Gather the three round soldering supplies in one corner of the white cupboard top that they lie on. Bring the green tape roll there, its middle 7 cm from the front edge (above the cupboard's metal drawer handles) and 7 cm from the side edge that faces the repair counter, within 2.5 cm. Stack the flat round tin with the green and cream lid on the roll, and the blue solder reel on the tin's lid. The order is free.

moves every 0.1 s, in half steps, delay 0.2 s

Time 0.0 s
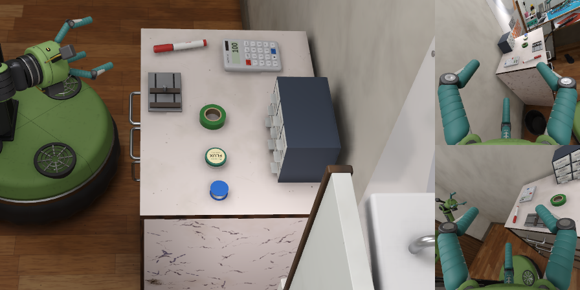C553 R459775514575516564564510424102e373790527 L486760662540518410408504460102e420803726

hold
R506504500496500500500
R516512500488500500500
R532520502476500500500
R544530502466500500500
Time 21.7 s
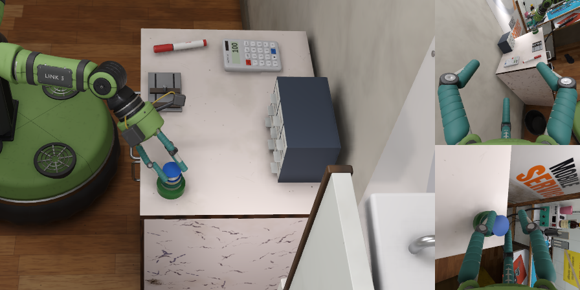C553 R503813466563563454551422463046e401779513 L486760662540518410408504460102e420803726

R500502500
hold
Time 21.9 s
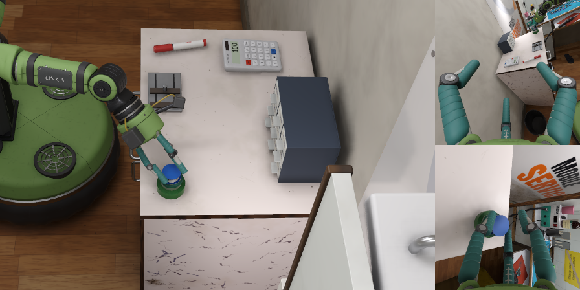C553 R503814466563563454551422463046e401780514 L486760662540518410408504460102e420803726

hold
R500500500500500500517
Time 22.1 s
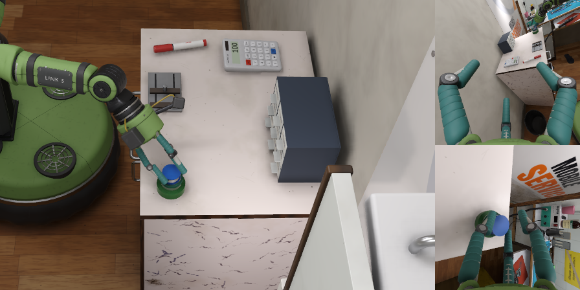C553 R503815466563563454551422463046e401780514 L486760662540518410408504460102e420803726

hold
hold
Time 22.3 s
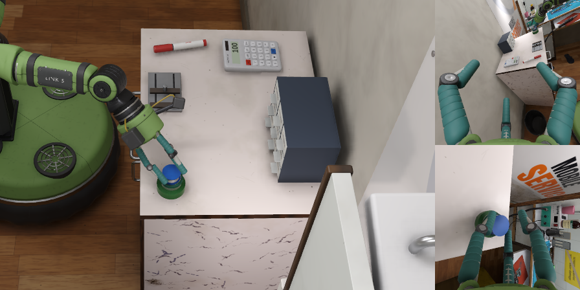C553 R503815466563563454551422463046e401780514 L486760662540518410408504460102e420803726

hold
R498498502
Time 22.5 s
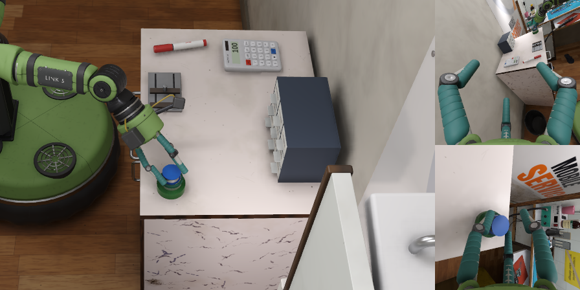C553 R503815466563563454551422463062e401780514 L486760662540518410408504460102e420803726

R490484508
R478468516
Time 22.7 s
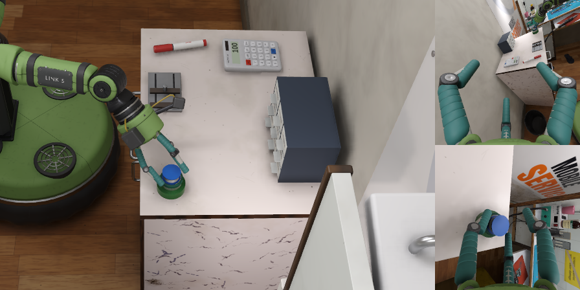C553 R503815466563563454551422463063e401780514 L486760662540518410408504460102e420803726

R462448528e456494500
R448436538e446496504
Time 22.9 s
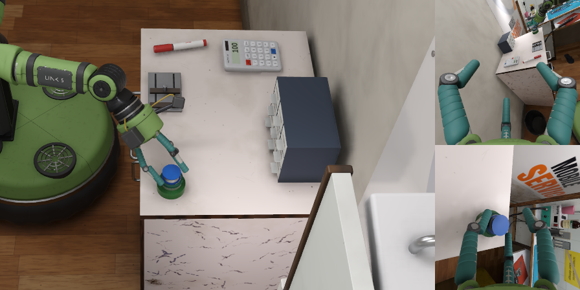C553 R503814466563563454551422463063e400780514 L486760662540518410408504460102e420803726

R438432546e440500510
R436434548
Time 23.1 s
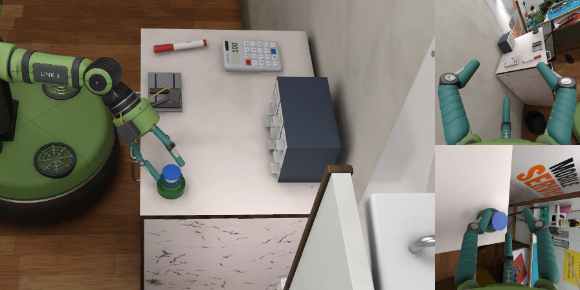C553 R500810468563563454551422463063e397780514 L486760662540518410408504460102e420803726

R444448542
R456460532
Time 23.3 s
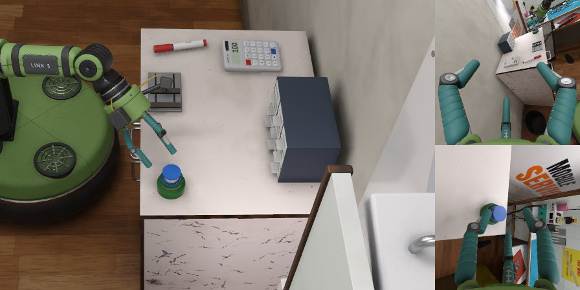C553 R496805471563563454551422463063e392780514 L486760662540518410408504460102e420803726

R474478518
R488490508
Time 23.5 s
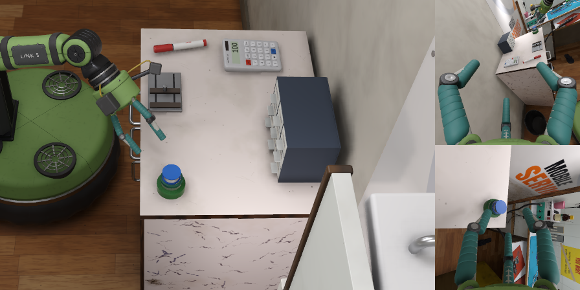C553 R489799476563563454551422463063e387781516 L486760662540518410408504460102e419803725

hold
hold
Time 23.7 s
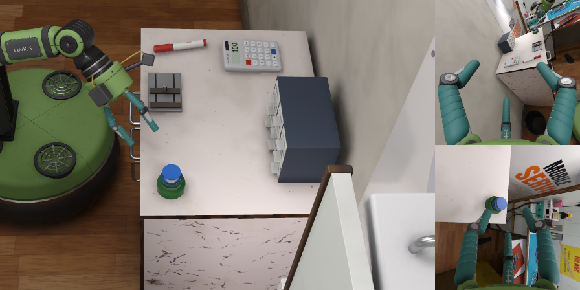C553 R486796478563563454551422463063e385781517 L486760662540518410408504460102e419803725

hold
hold
hold
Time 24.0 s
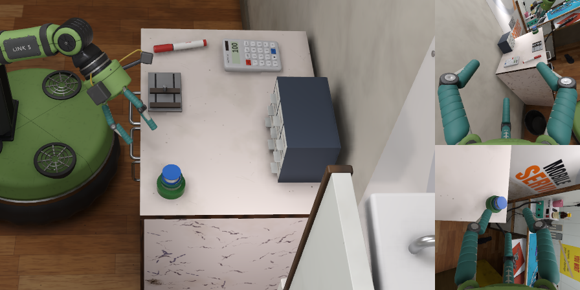C553 R486796478563563454551422463063e384781517 L486760662540518410408504460102e419803725

hold
hold
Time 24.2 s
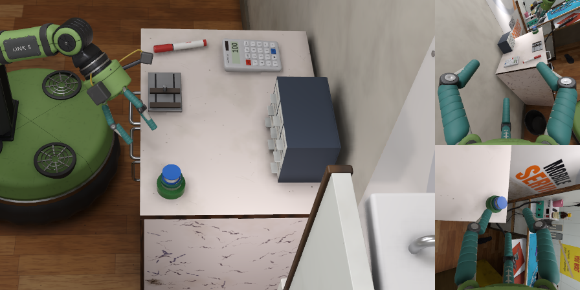C553 R486796478563563454551422463063e384781517 L486760662540518410408504460102e419803725

hold
hold
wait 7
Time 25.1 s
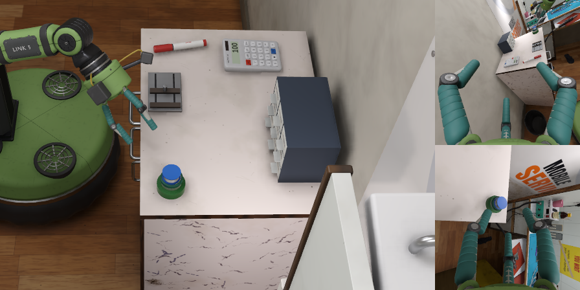C553 R486796478563563454551422463063e385781517 L486760662540518410408504460102e419803725

done
